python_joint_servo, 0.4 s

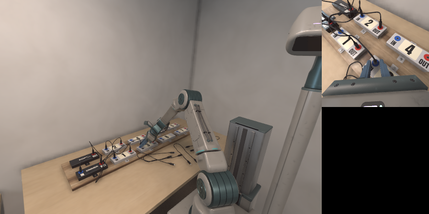R joints 119 46 11 92 50 39 -110, -39 -617 60, 47 -43 -77, -66 -75 1, 24. Torso joints 515. Base. Camera 504 187 646, -63 -72 -30, -76 65 4
arm.servo_j([2.082, 0.801, 0.199, 1.612, 0.874, 0.677, -1.923])
arm.gripper.move(0.024)
torso.move(0.515)
base.move(0.000, 0.000, 0.000)

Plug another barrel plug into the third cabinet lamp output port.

arm.servo_j([2.087, 0.790, 0.197, 1.619, 0.871, 0.685, -1.922])
arm.gripper.move(0.026)
